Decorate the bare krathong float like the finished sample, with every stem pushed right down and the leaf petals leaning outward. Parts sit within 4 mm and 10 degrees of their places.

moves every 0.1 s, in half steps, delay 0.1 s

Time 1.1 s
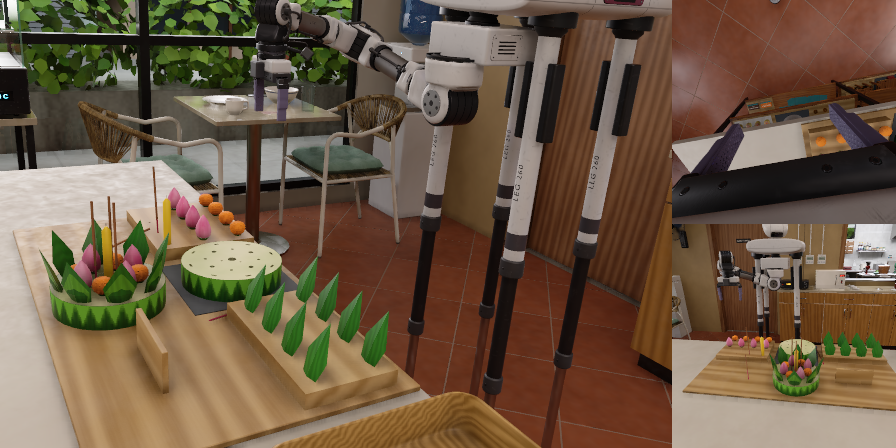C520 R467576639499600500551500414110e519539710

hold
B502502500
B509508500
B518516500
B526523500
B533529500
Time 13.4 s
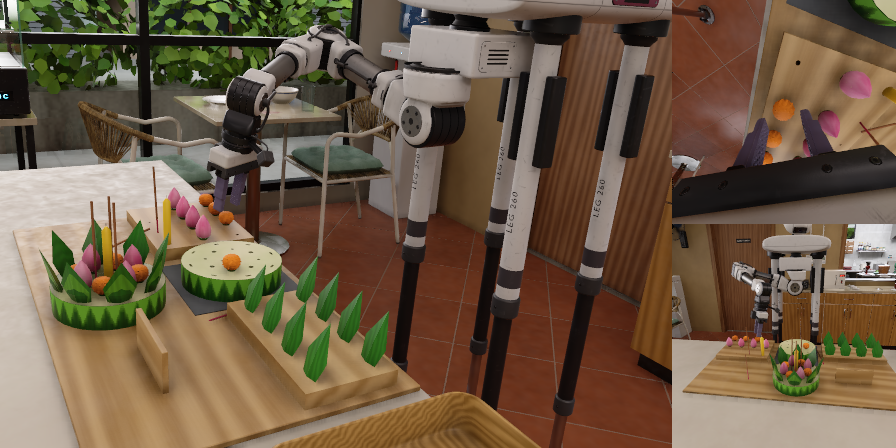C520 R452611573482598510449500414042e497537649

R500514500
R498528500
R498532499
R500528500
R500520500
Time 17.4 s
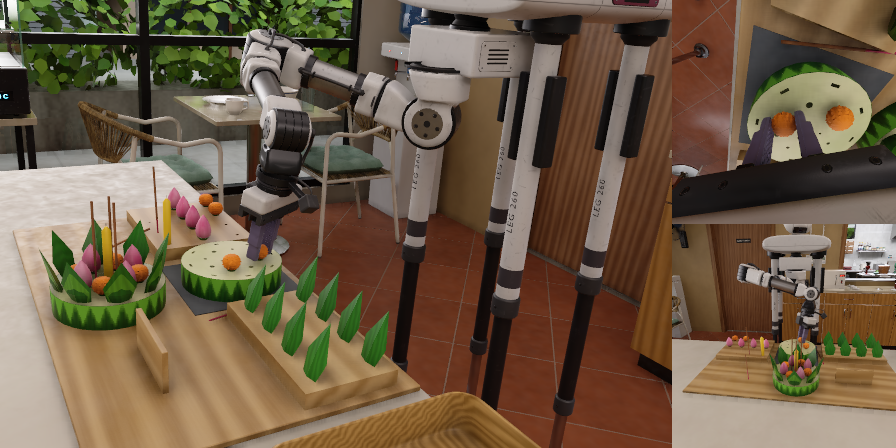C520 R474615519481598510449499414028e468538600

hold
R500502500500500500510
R500502500500500500509
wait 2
R500490500
R500472500
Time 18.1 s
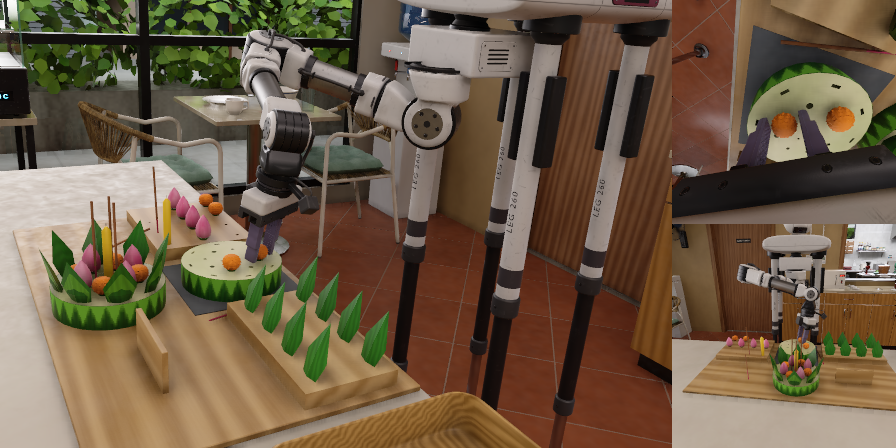C520 R474615519481598510449499414037e468539600

R495458512
R484452533
R470458561500502500505
R457474590500504498500
R449490608500506498500
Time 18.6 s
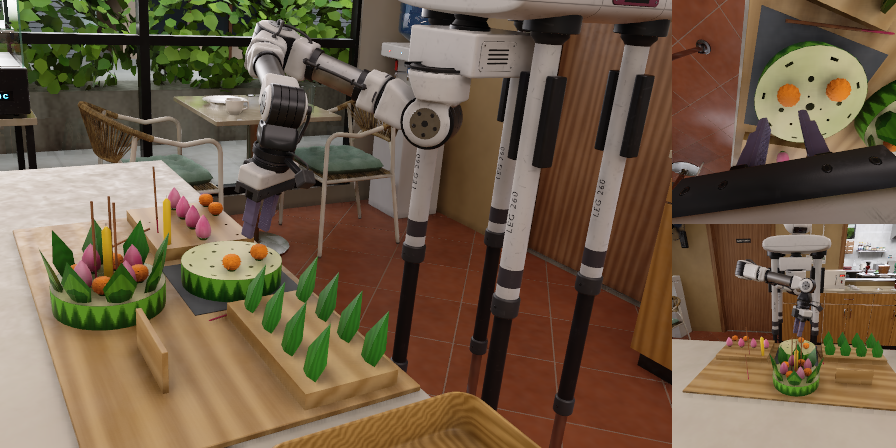C520 R471605526481598510448499414037e472534609

R447502613502508500500e549514611
R447508613502508500500
R447510615502508500500
R447508615500508500500
R447508613500508500500
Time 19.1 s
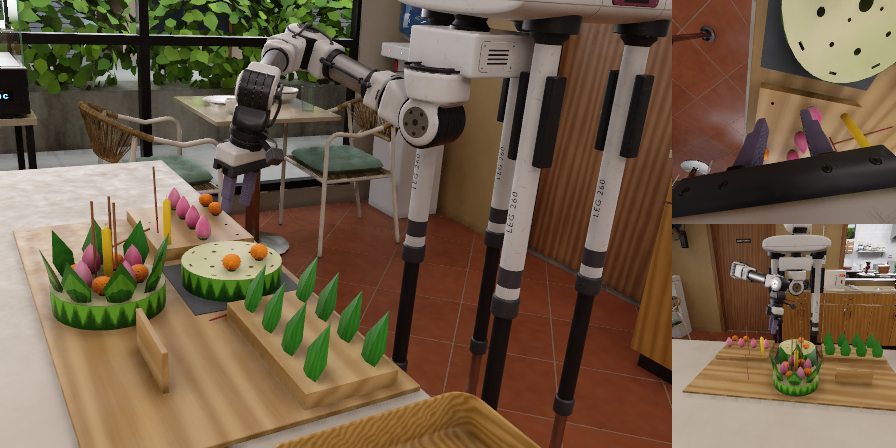C520 R457605557483598511443500418042e487537638

R449512606502508500500
R455518596
R466522575
R479524545500502500500
R489520519
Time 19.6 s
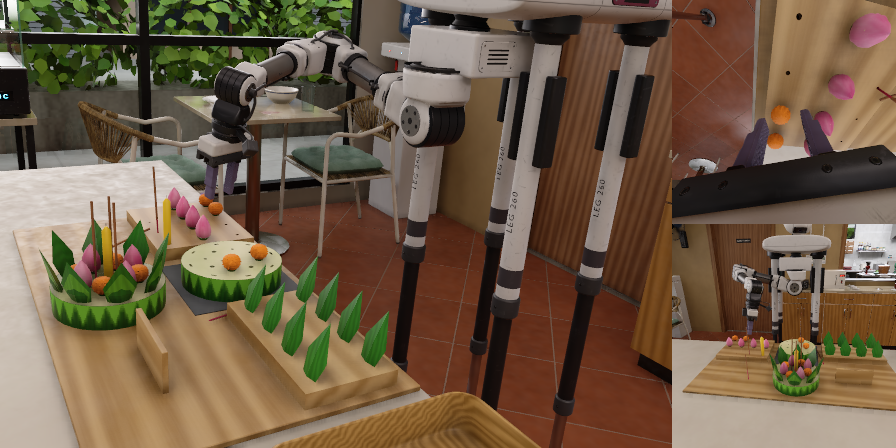C520 R445609584484598513439500421042e502541653

R496510507
R500502502500500502500
hold
hold
R498514499
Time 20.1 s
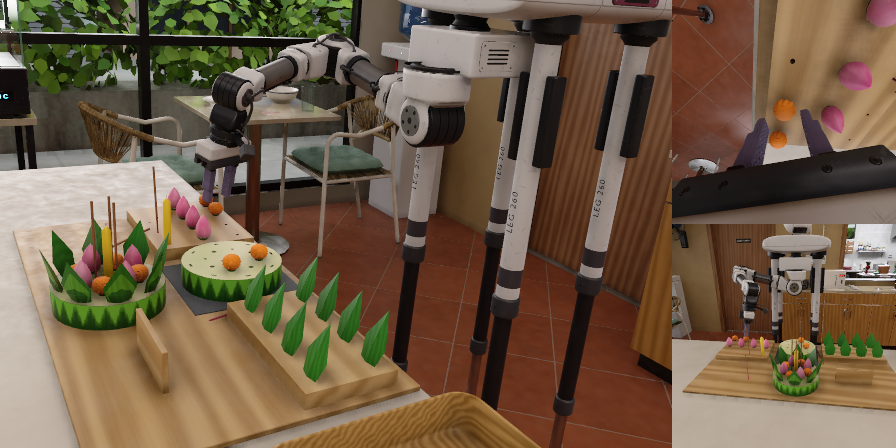C520 R444611587483598513438500421042e503542654

R498528499
R500532498
R500526500
R500518500
R500510500500500500460
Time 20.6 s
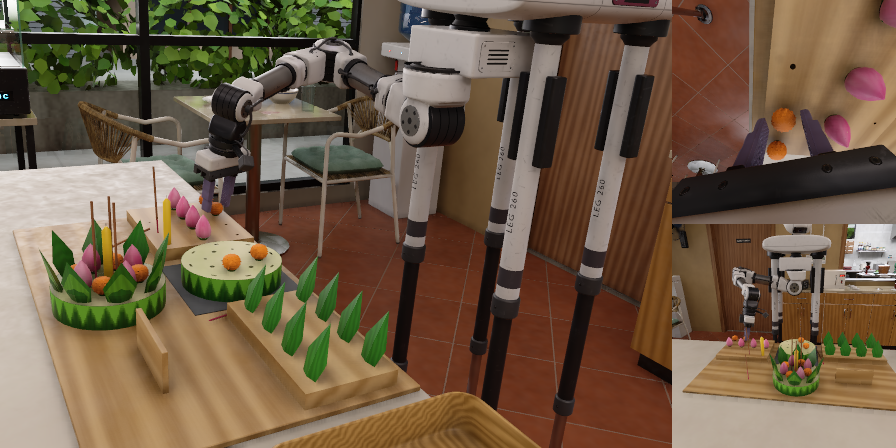C520 R444617587484598513438500421042e501545654

R500504500500500500460
R500502500500500500460
hold
hold
R500500500500500500471
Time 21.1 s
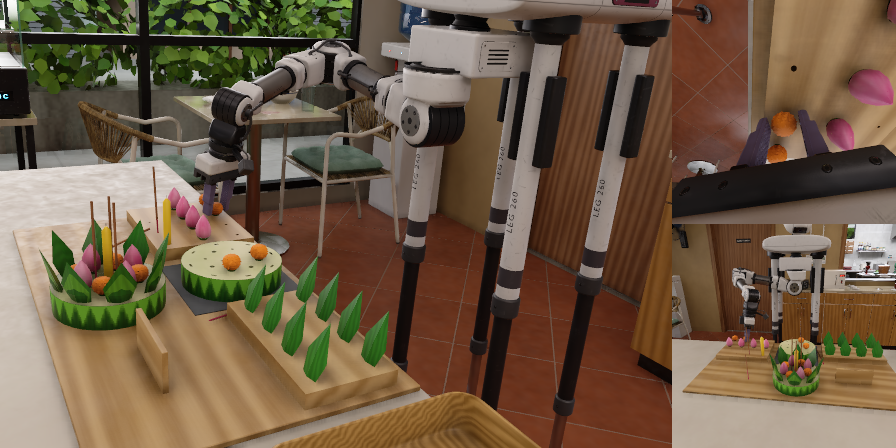C520 R444619587484598513438500421029e501546654

R500496500
R500480500
R500462498
R502438491
R504424474
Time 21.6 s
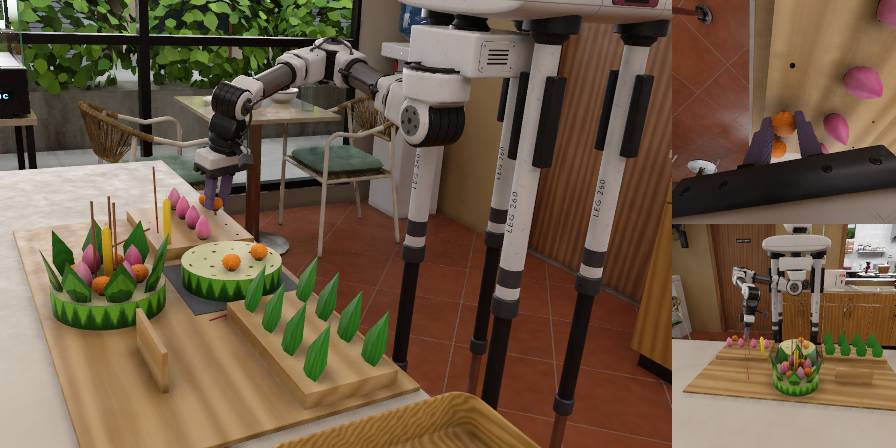C520 R444615586483598513438500421028e502543654

R507430438
R510446402
R514468379
R516486370
R517496367
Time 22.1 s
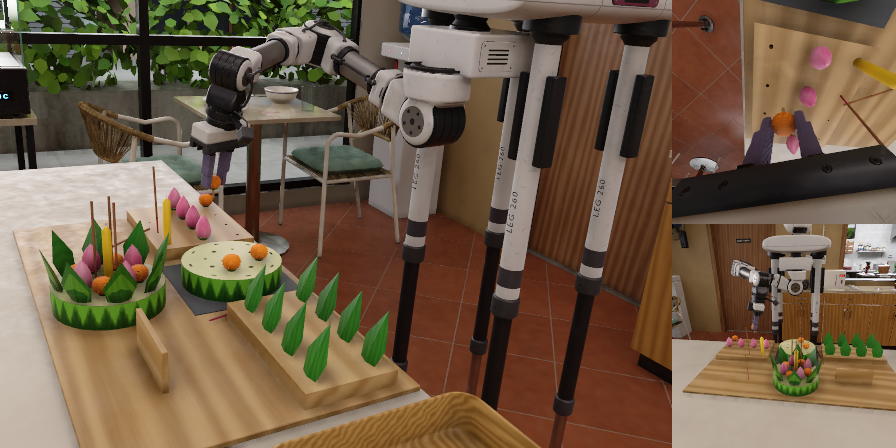C520 R446599567484598513438500421028e492534642

R515498368
R517500366e438504388
R516504370499500502500
R515518382
R512532402
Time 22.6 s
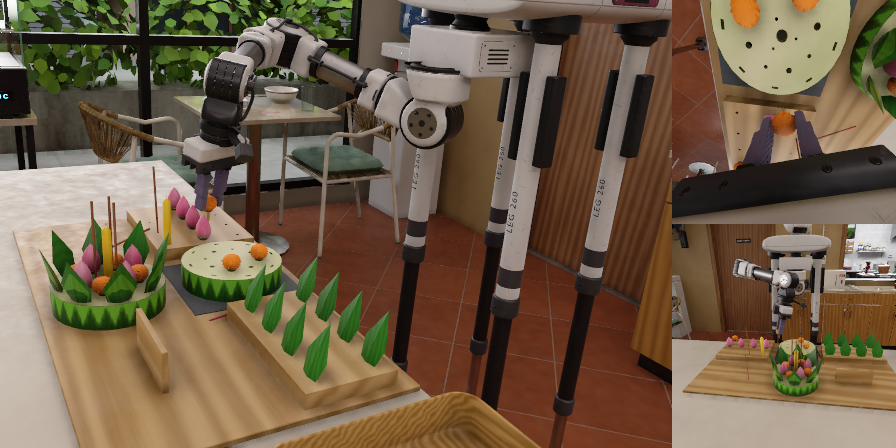C520 R450599531483598513438500421028e473533612

R507540440
R504538474
R501522496
hold
hold
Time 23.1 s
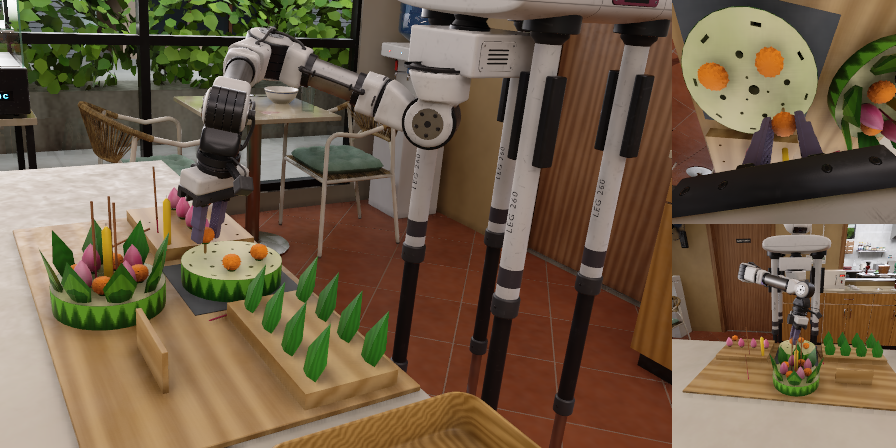C520 R451607516483598512438499421028e468537598

R500500500
hold
R500506500
R500512500
R500516500
R500518500
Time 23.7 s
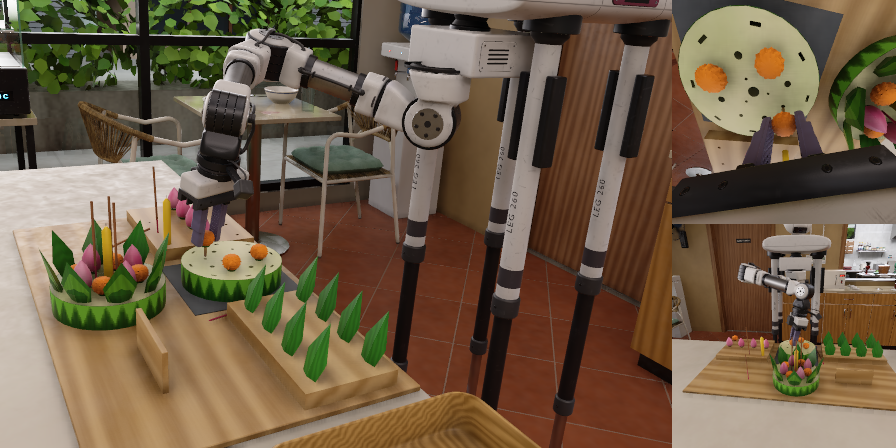C520 R451609516483598512438499421028e468538598

R500520500
R500522500
R500520500
R500516500
hold
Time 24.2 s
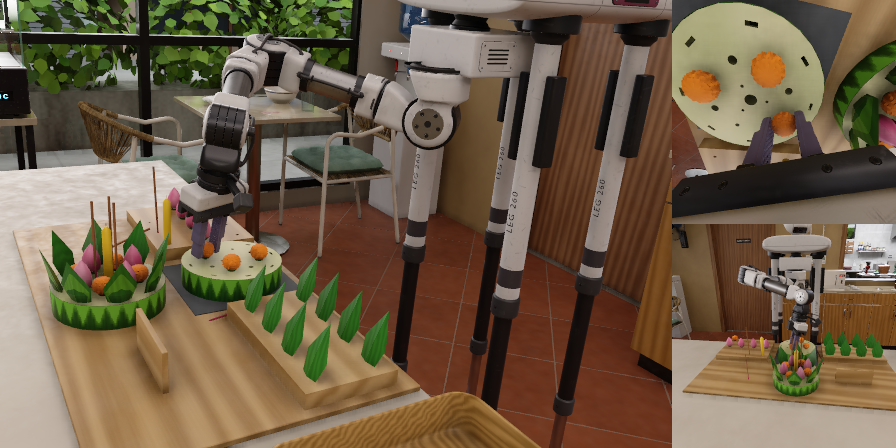C520 R451614516483598512438499421028e467541598

R500504500
hold
hold
R500500500
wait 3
R500502500500500500510
R500502500500500500509
hold
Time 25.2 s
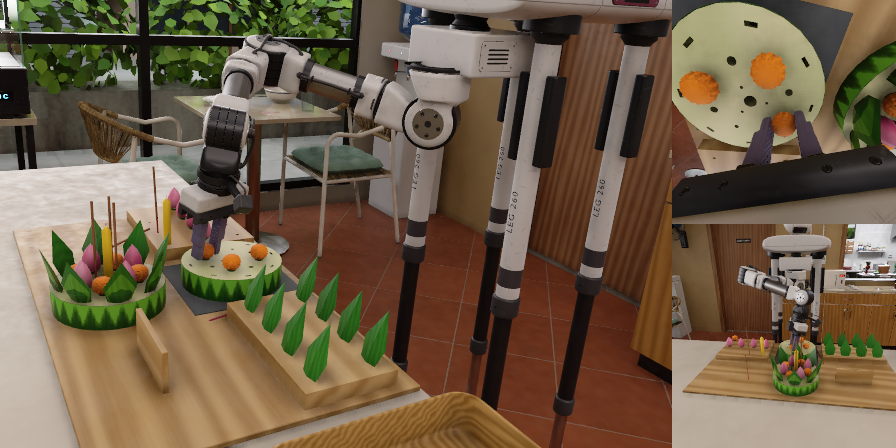C520 R451614516483598512438499421028e467541598

hold
R500498500
R500486500
R499470502
R495456520
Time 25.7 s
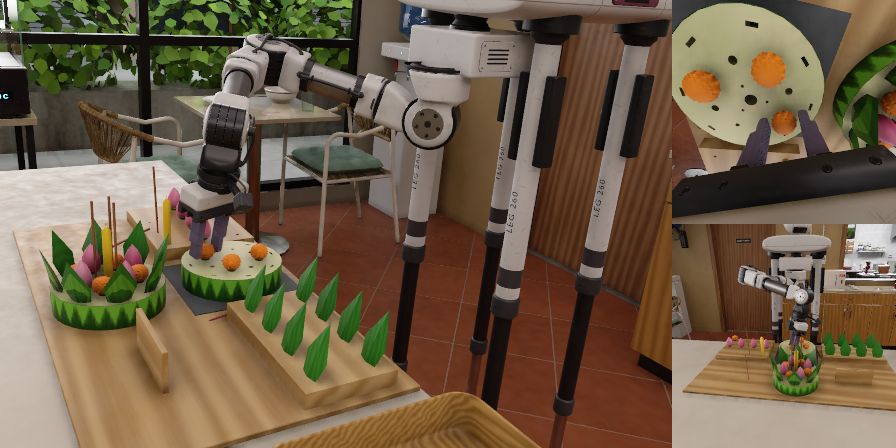C520 R451613516483598512438499421037e467541598

R490448542500500500505
R485456576500502500500
R479474604500504500500
R477488620500506498500
R476498624500506498500
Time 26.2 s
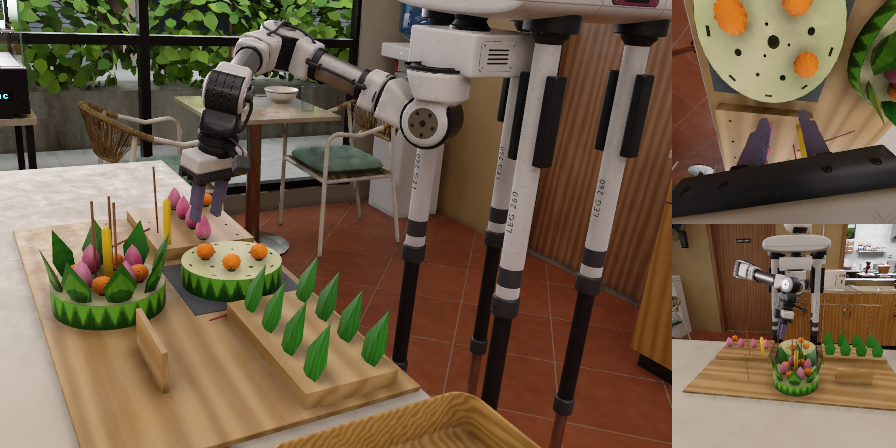C520 R448603535483598512437499422042e473535613

R474500624502506500500
R476502624502508500500
R476502624502508500500
R476502624502508500500
R476504624500508500500
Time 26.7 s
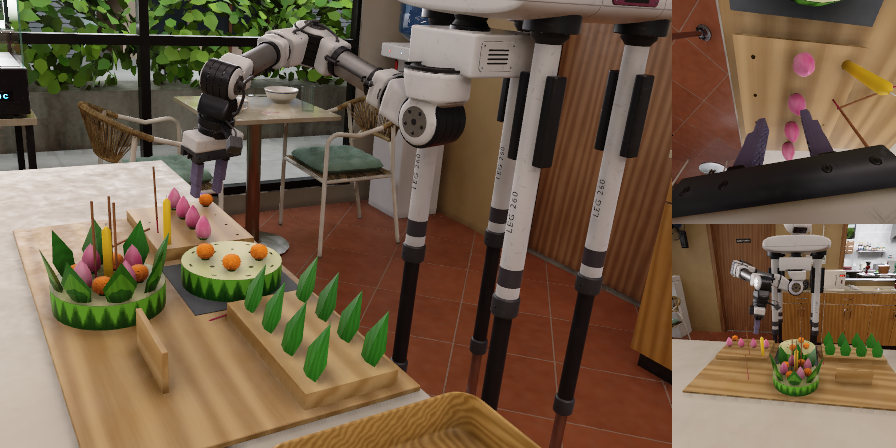C520 R442603569484598514432499427042e489535639

R476508622500506500500
R479518609502504500500
R482530591
R487536561500502500500
R493534531
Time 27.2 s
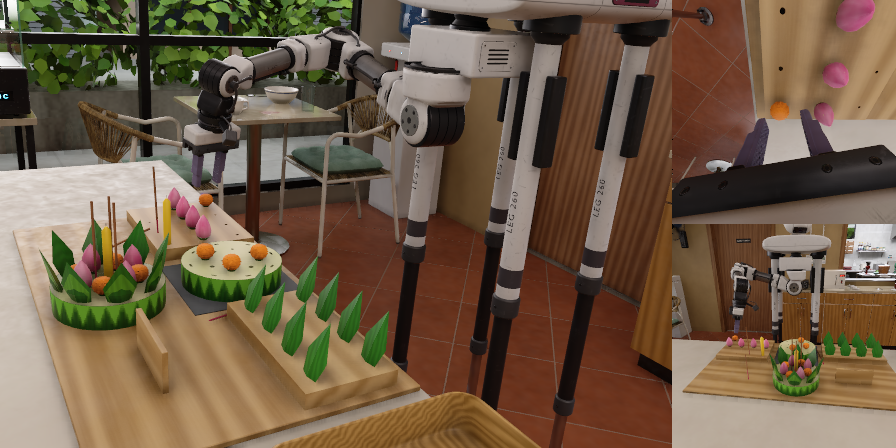C520 R437608598485598515429500430042e505538655

R498522509
hold
hold
R500500500
R500502500
R498512500
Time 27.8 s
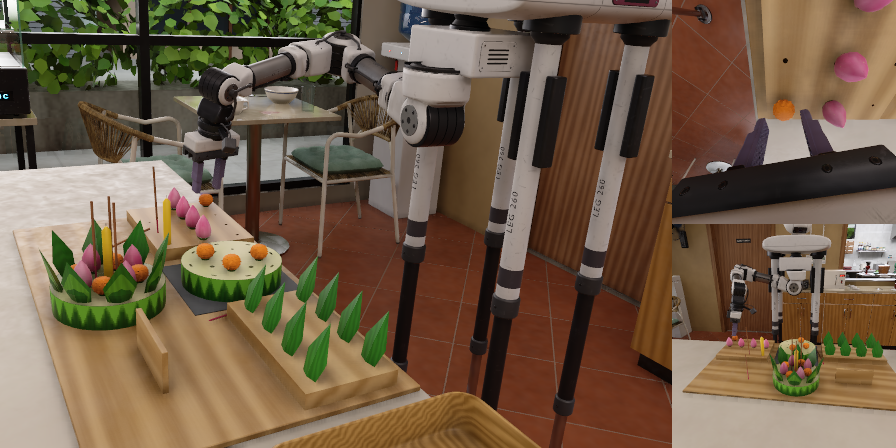C520 R436611600485598515429500430042e507541657

R498526500
R498532499
R500528498e494520501
R500520500
R500512500500500500460
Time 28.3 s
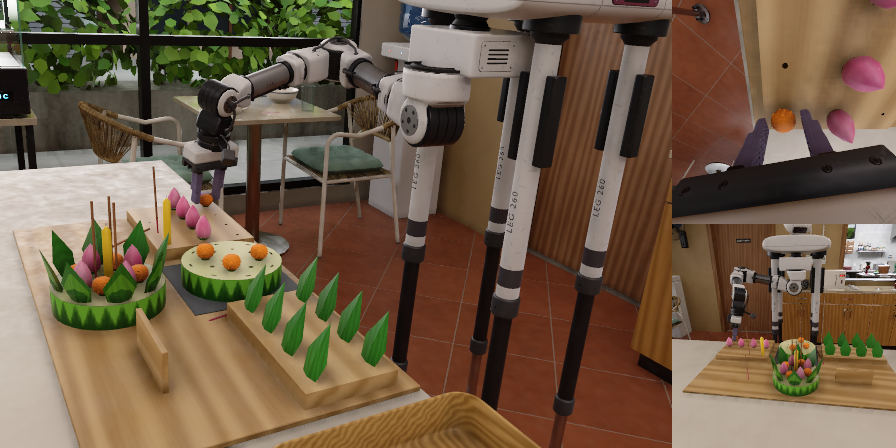C520 R436618600485598515429500430042e505544657

R500504500500500500460
R500500500500500500460
R500500500500500500462
hold
hold
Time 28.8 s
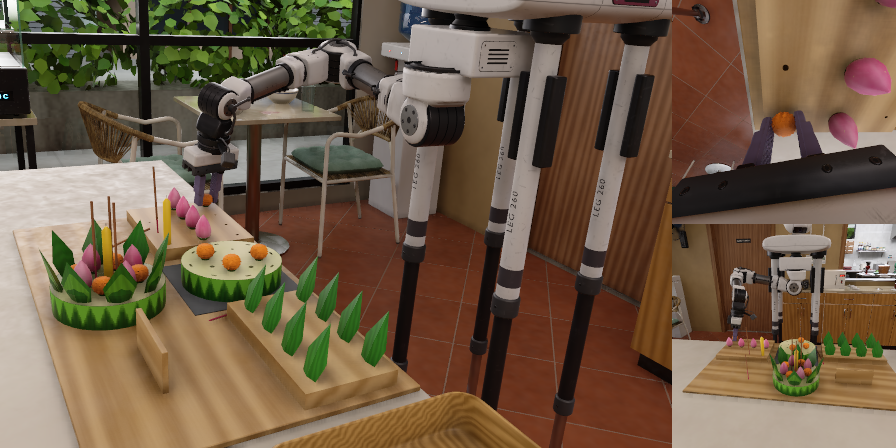C520 R436619600485598515429500430027e505545657

hold
R500486500
R500470500
R501448496
R503434489
R515434463
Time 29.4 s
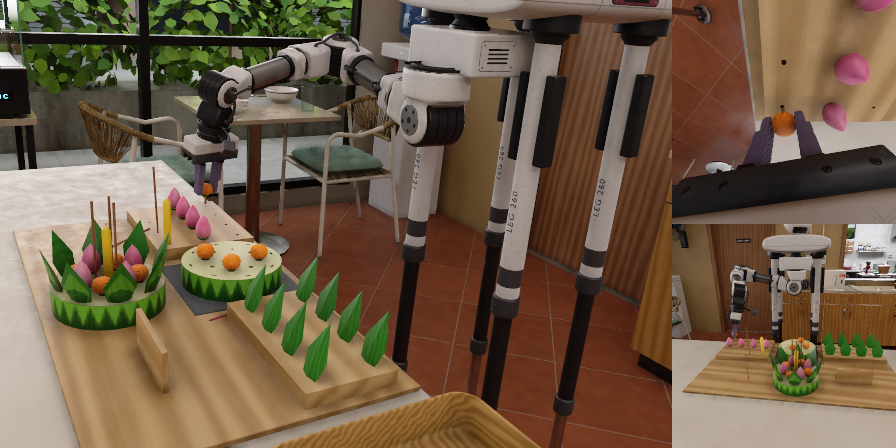C520 R436611599485598515429500430027e506542657

R526442433
R534462409
R538484393
R543498388
R545502385500500500500
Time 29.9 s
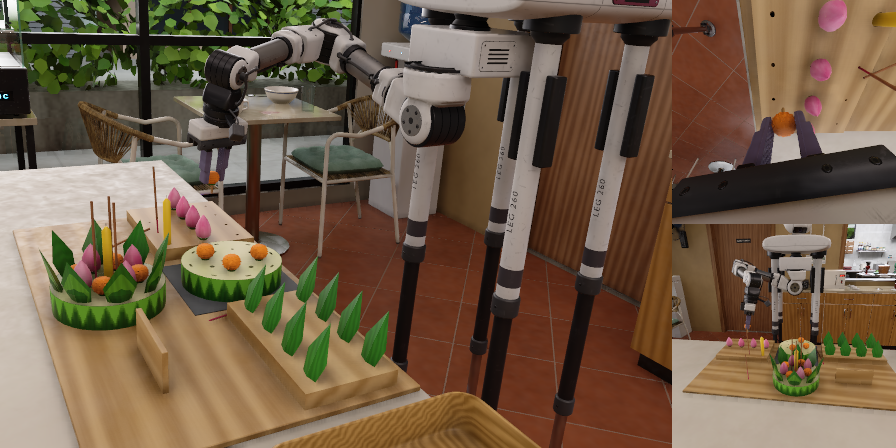C520 R444600577485598515429500430027e499534648

R543502386
R543504386
R543506386e439506415
R541506386e434536412
R538512397e443538414
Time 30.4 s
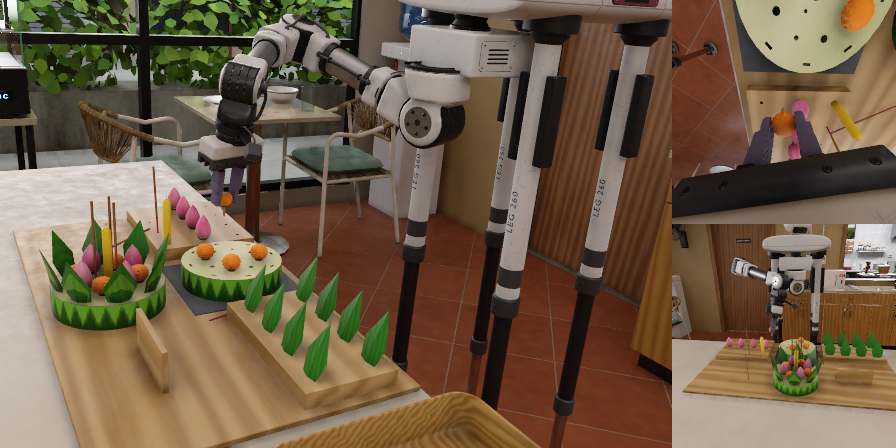C520 R455601546485598515428500430027e482532628

R533520413e459518420
R522524443e475510442
R511524472e486512471
R504518491e494512491
hold
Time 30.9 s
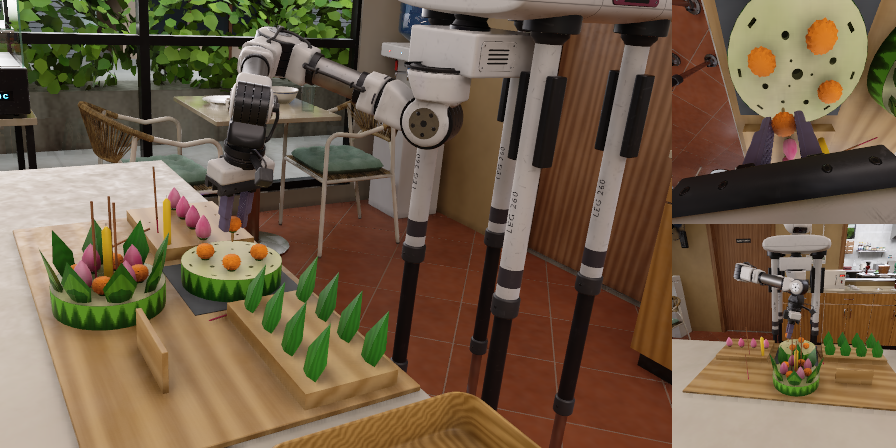C520 R461607529485598515428500430027e471538611

hold
R500500500500500502500
hold
hold
R500506500
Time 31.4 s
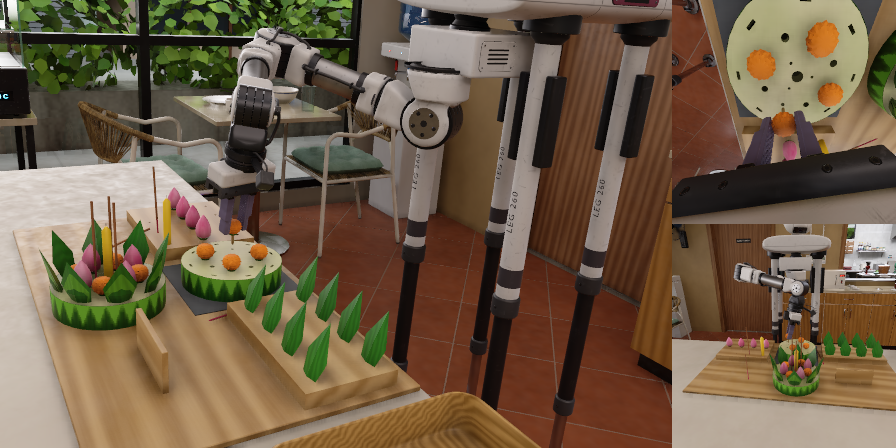C520 R461607529484598515428499430027e471538610

R500512500
R500516500
R500516500
R500520500
R500522500
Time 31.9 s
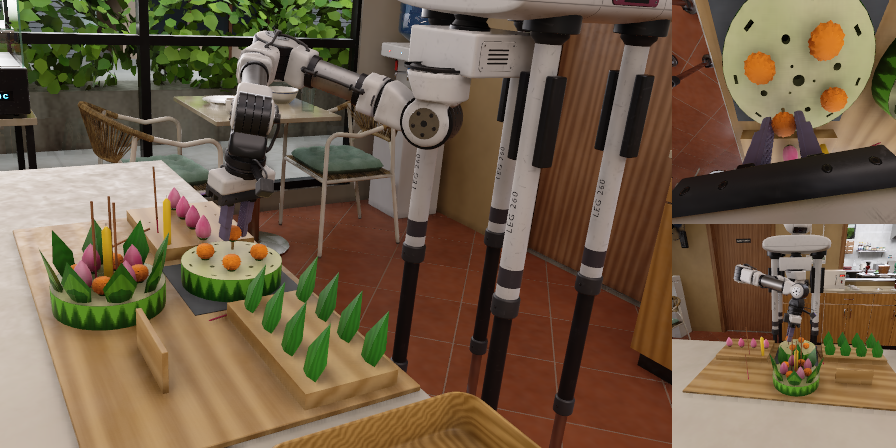C520 R461611529484598515428499430027e470540610

R500522500
R500516500
R500508500
hold
hold
R500502500500500500510
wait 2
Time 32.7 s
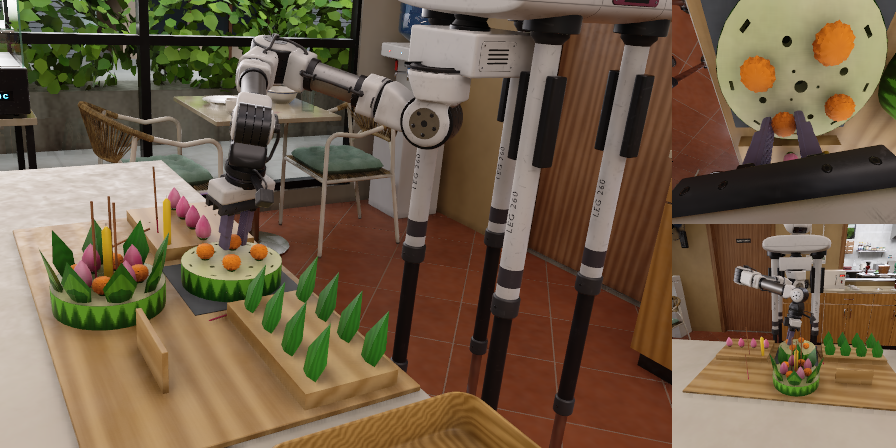C520 R461615529484598515428499430027e470542610

hold
hold
hold
R500490500
R500476500
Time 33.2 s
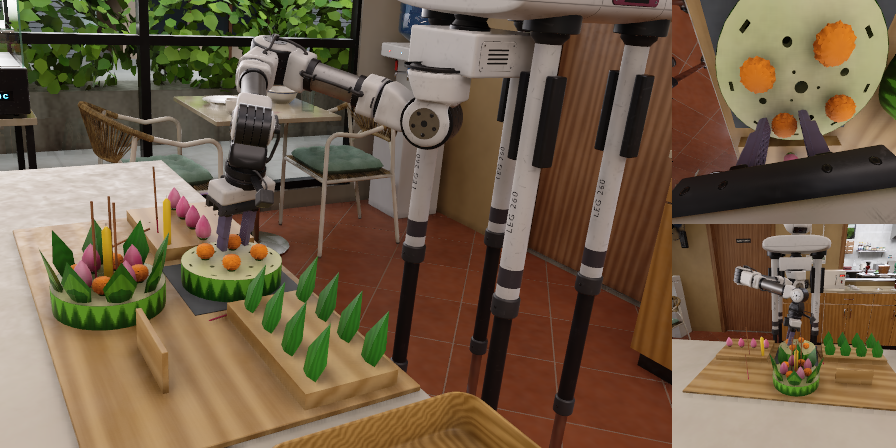C520 R461615529484598515428499430037e470542609

R492464510500496500505
R478462526500490498500
R460468545500478498500
R442480564500462500500
R438492572500456500500
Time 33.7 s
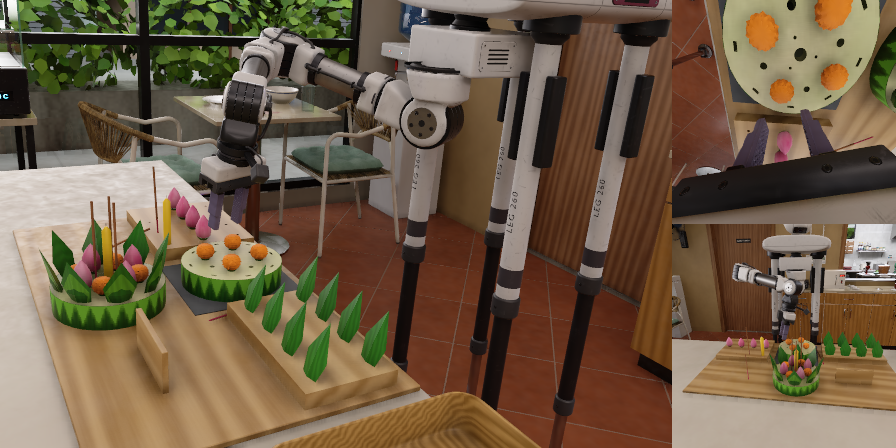C520 R455606536483598512438499422042e473538616

R441504569500460498500
R454512553502470500500
R471520532502484500500
R487518514
R495510505
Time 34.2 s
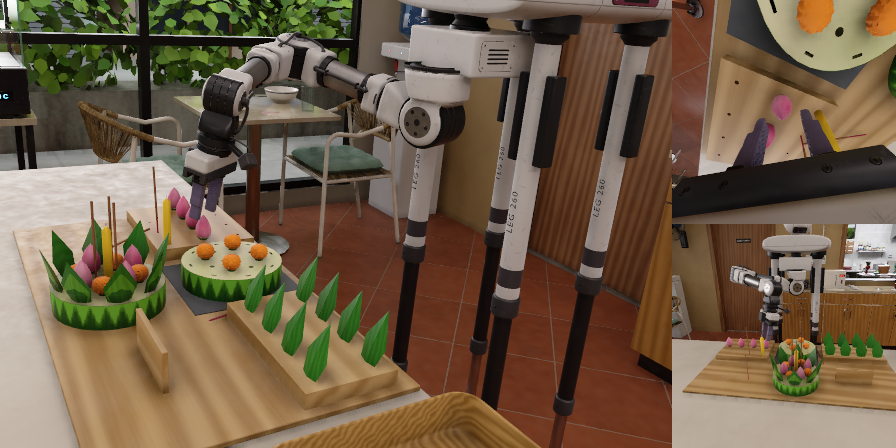C520 R443608551481598508461500408042e481542632

hold
hold
hold
R503514497
R505528497
R504534499
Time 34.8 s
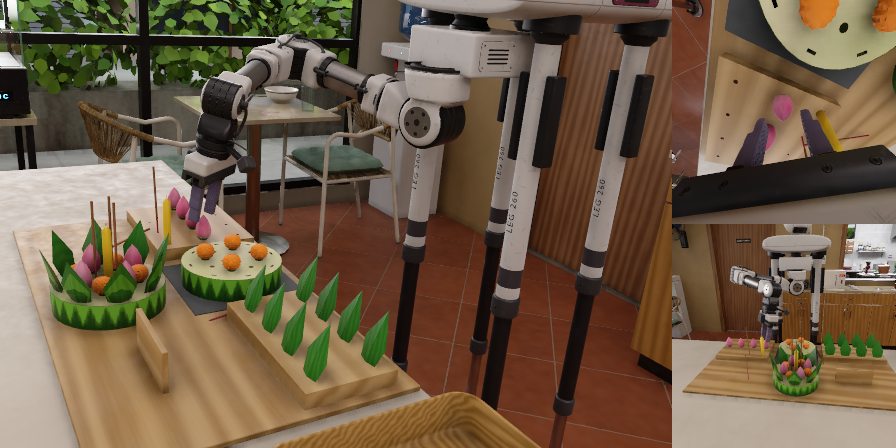C520 R443610551481598509461500408042e480543632

R502532500
R500526500
R500518500
R500510500
R500504500498500500460
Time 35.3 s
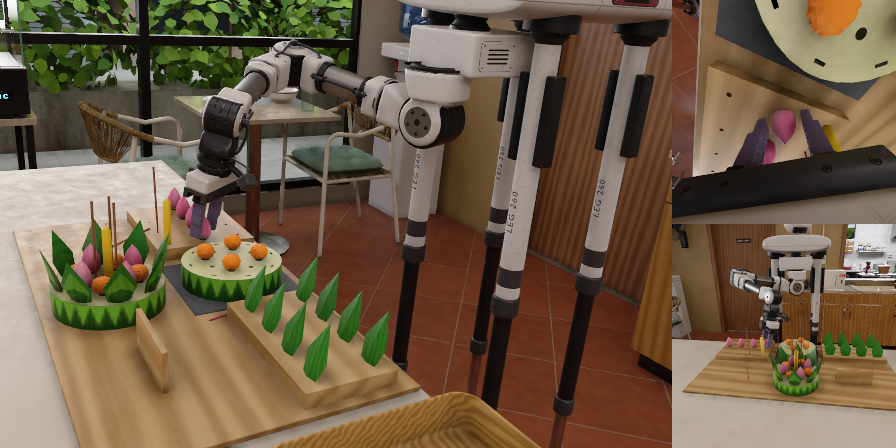C520 R444618551481598509461501408042e479546631

R500502500498500500460
R500500500500500500460
hold
R500500500500500500470
hold
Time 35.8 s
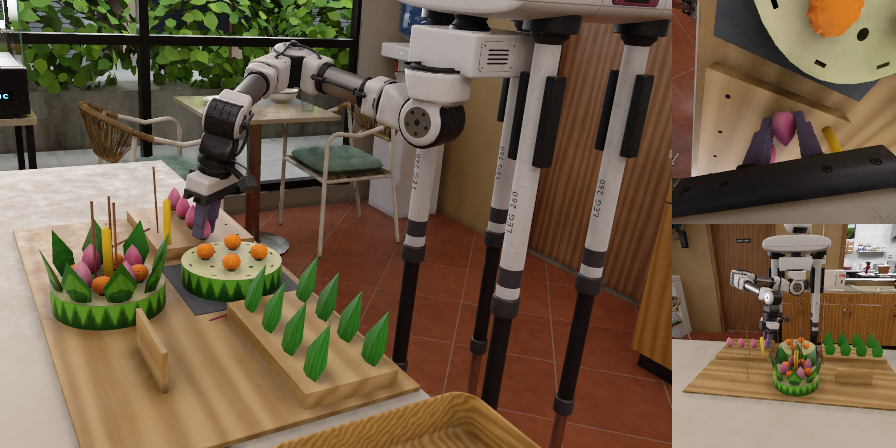C520 R444618551481598508461500408027e479546632

R500498500
R500484500
R500464500
R501442498e506476499
R503428489500502500500e502472491
R510420466500508500500
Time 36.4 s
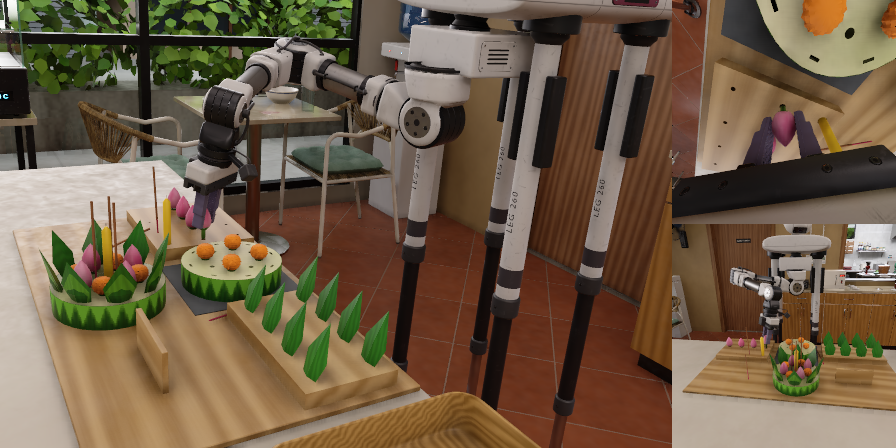C520 R444611550481598508461500408027e480543632

R516424442502514500500
R525448413502518500500
R531474395500520500500
R533496386499522502500
R533512388499520502500
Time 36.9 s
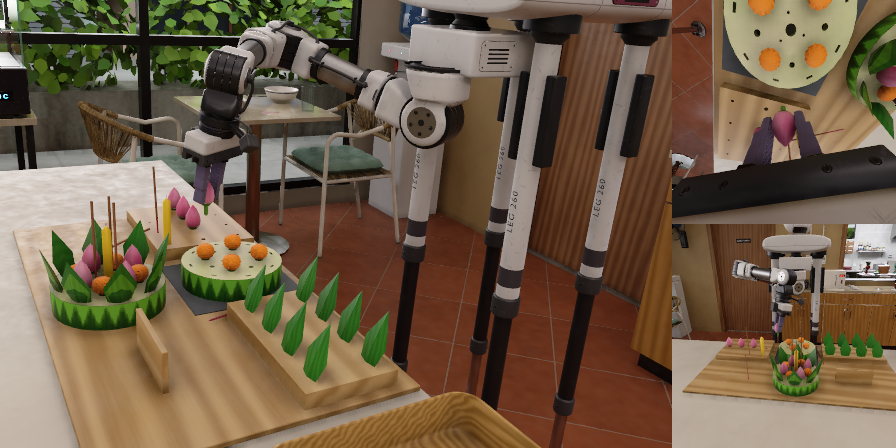C520 R449595532482598510449500414027e474534615

R531530403500514500500
R524542424500510500500
R513542455498506500500
R506534482
R501518498
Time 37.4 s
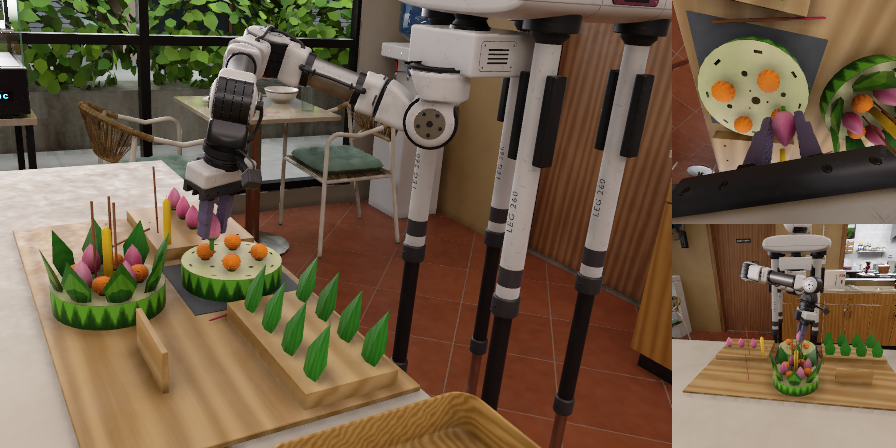C520 R455603509483598513438500421027e467537592

hold
R500500500
hold
R500502500
R500506500
R500514500
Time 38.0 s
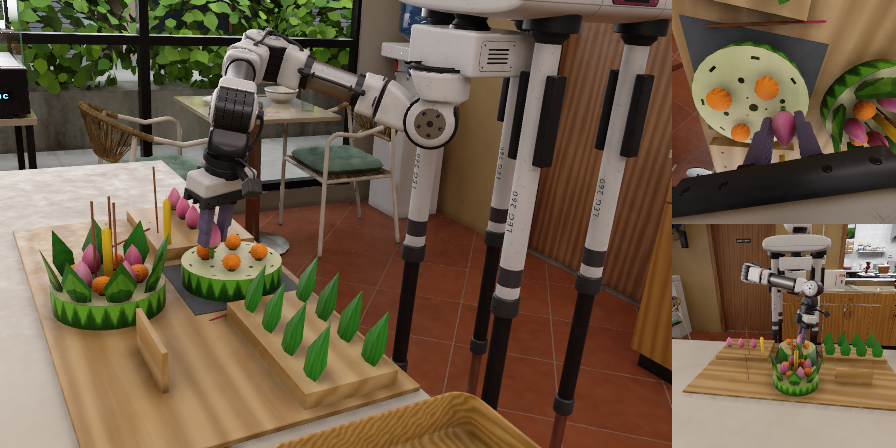C520 R455605509483598512438499421027e467538591

R502520500
R500524500
R500526500
R500524500
R500520500
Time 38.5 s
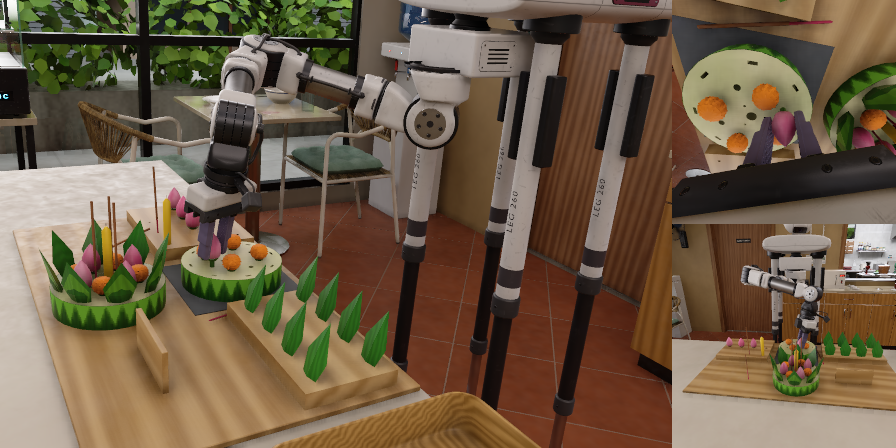C520 R455611509483598512438499421027e466540591

R500516500
hold
R500502500
hold
hold
R500502500500500500510
R500502500500500500509
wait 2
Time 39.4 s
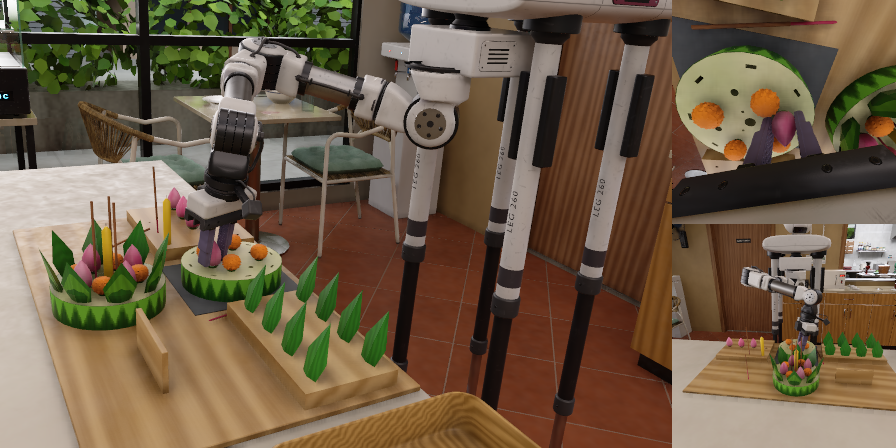C520 R455614509483598512438499421027e466542591

hold
hold
R500490500
R500472500
R496452509
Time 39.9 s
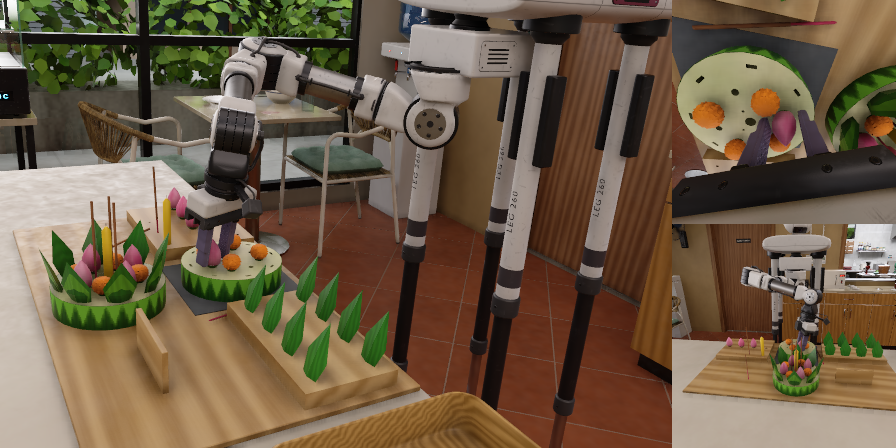C520 R455613509483598512438499421036e466542591

R490442525500498500500
R479446555500492500506
R465464590500484500500
R457482612500476498500
R455494621501472498500
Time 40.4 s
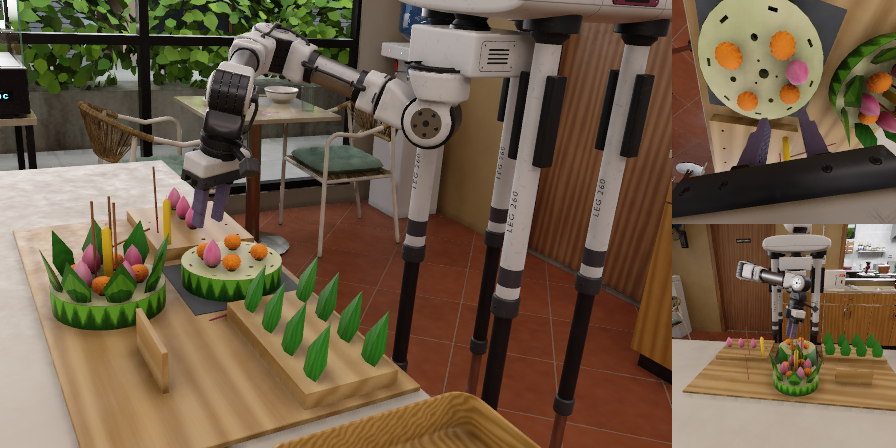C520 R450600523482598510445499416036e470535604

R455502621502470500500
R455506621500470500500
R457514614500474500500
R462528603502480500500e546534581
R472538577502486500500e533532556
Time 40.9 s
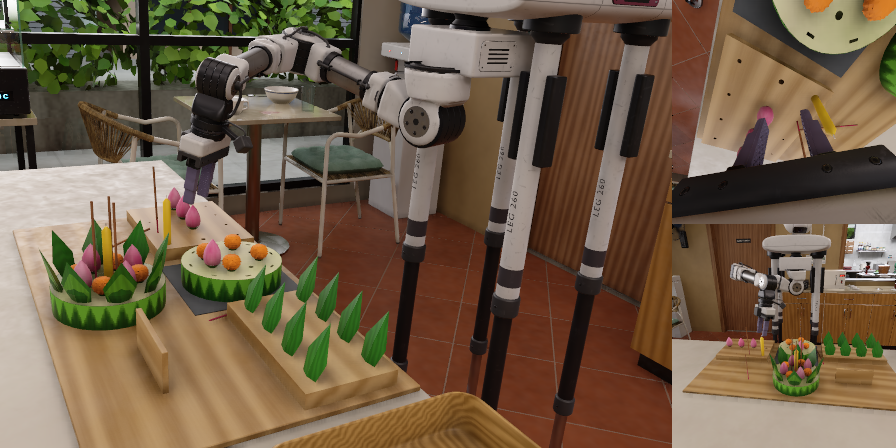C520 R439602556480598506469499405042e483539634

R484540543e518522530
R494528516e504514509
hold
R500502500
R500500500
